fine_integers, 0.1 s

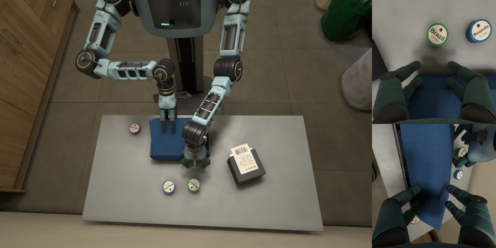R 494 -24 166, 50 1 -87, 87 2 50, 47, tips 19 -32 131, 19 31 131, -19 31 131, -19 -31 131. L 646 84 74, 26 0 -97, 1 -100 0, 49, tips 19 33 131, 19 -32 131, -19 -33 131, -19 33 131. Base. Camera 823 116 966, -36 -8 -93, -4 100 -7
49435,-2354,16622,19112,19494,5117,4726,1898,-3198,13104,1857,3148,13137,-1857,3079,13129,-1857,-3102,13083,64584,8359,7404,-31139,-179,-4087,4920,1856,3290,13085,1857,-3250,13086,-1857,-3316,13129,-1857,3282,13059,0,0,0

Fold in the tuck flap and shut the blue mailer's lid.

49173,-2386,14009,19024,19401,5250,4643,1916,-3166,13110,1857,3135,13132,-1857,3017,13084,-1857,-3079,13091,64588,8359,7335,-31131,-139,-4103,4937,1856,3320,13041,1857,-3311,13074,-1857,-3266,13128,-1857,3248,13103,10,3,-1
